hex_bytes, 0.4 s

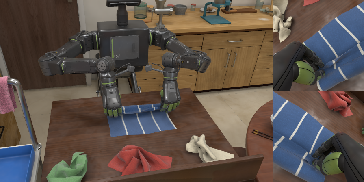R -74 674 865, 5 96 28, 21 27 -94, 0, tips 16 42 124, 21 56 126, 4 53 125, -13 54 122, -29 56 110. L 130 675 903, -15 96 25, -18 -27 94, 2, tips 15 -38 124, 21 -54 126, 4 -56 125, -13 -54 122, -28 -55 110. Base. Camera 1496, 1 54 84, 100 -1 0

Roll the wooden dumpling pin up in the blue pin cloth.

800800800800800800C7E7FA78E80C80184B7F67FE8417FD7FF8397F08078247F9800800800800800800C957FB8338018017C67F07FE7DA8018037CB7FE80C7BC7F2800800800
